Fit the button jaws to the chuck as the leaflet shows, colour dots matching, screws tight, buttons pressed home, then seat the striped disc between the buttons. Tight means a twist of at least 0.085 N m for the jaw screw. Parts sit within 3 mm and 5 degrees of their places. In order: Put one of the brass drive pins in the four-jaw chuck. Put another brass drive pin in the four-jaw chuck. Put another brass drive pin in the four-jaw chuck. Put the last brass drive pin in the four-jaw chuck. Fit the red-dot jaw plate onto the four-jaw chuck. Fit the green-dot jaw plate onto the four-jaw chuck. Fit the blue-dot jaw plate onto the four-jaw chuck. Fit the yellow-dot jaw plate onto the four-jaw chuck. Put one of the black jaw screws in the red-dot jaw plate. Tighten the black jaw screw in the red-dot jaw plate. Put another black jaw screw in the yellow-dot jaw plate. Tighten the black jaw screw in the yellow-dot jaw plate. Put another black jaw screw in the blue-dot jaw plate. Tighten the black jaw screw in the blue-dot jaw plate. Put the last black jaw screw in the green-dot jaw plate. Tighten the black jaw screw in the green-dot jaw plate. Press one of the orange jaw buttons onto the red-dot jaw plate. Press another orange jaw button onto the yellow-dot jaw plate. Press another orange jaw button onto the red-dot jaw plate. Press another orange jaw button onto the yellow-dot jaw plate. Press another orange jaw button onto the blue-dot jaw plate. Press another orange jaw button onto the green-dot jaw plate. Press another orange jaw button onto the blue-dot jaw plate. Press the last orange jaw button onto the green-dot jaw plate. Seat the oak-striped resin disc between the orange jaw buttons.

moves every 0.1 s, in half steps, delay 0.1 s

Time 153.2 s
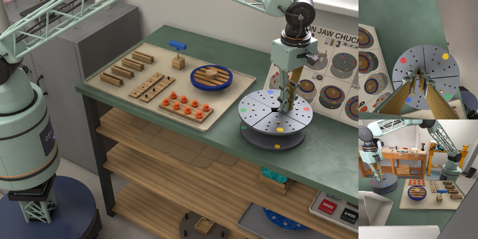C538 R584725554500600500411500455008e471608569

R500500500502586499500
R500500500502588499500
R500500500500588500500
R500500500500586500500
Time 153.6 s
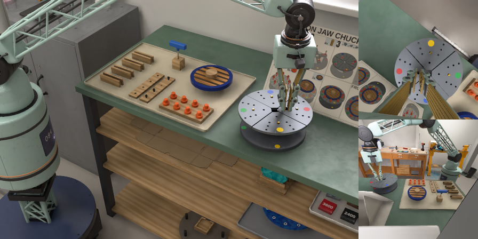C538 R584725554501600500401501516008e471608569

R500500500501586502500
R500500500503588501500
R500500500502588499500
R500500500500586500500
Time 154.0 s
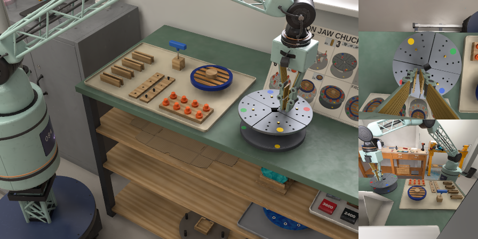C538 R584725554500600500430500571008e471609569

R500500500500586500500
R500500500501586502500
R500500500502588499500
R500500500502586499500
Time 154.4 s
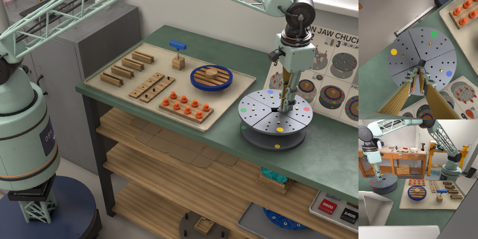C538 R584725554501600500485500599008e471608569

R500500500500586500500
R500500500500584500500
R500500500500584500500
R500500500502584499500
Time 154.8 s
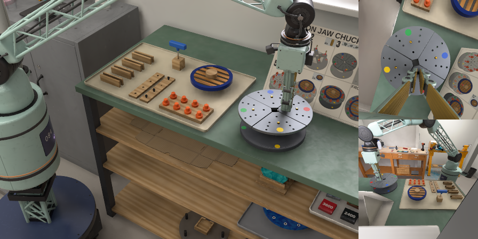C538 R584725554501600500545500590008e471608569

R500500500502584499500
R500500500502584499500
R500500500500582500500
R500500500500582500500
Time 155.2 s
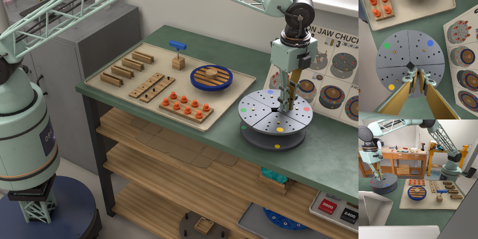C538 R584725554501600500588499548008e471608569

R500500500502584499500
R500500500502584499500
R500500500500582500500
R500500500500584500500
